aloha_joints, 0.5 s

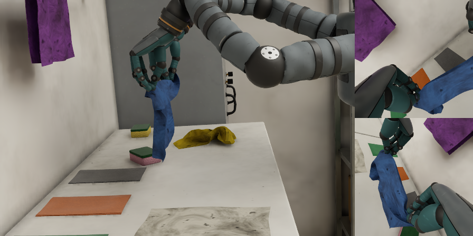R joints 118 29 -108 74 110 -56 7, 563 -68 265, 0 0 -100, 81 59 0, 0, tips 15 37 124, 21 51 126, 2 50 125, -12 47 122, -28 49 109. L joints 83 23 -46 79 46 -99 33, 576 119 267, 1 1 -100, -100 6 -1, 0, tips 16 -44 122, 22 -53 126, 5 -43 122, -12 -47 122, -28 -49 109. Torso joints 769. Camera 380 1201 401, 13 -97 -19, -99 -11 -8
[1.441, 0.398, -0.799, 1.387, 0.811, -1.726, 0.585, 0.00, 0.016, -0.044, 0.122, 0.022, -0.053, 0.126, 0.005, -0.043, 0.122, -0.012, -0.047, 0.122, -0.028, -0.049, 0.109, 2.061, 0.500, -1.885, 1.292, 1.914, -0.983, 0.124, 0.00, 0.015, 0.037, 0.124, 0.021, 0.051, 0.126, 0.002, 0.050, 0.125, -0.012, 0.047, 0.122, -0.028, 0.049, 0.109, 0.769]

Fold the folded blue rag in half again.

[1.396, 0.437, -0.789, 1.308, 0.808, -1.629, 0.496, 0.00, 0.021, -0.079, 0.100, 0.018, -0.026, 0.112, 0.005, -0.038, 0.118, -0.012, -0.046, 0.122, -0.028, -0.049, 0.109, 1.978, 0.393, -1.872, 1.164, 1.905, -0.953, 0.107, 0.00, 0.021, 0.080, 0.099, 0.019, 0.024, 0.112, 0.005, 0.039, 0.119, -0.012, 0.046, 0.122, -0.028, 0.049, 0.109, 0.769]
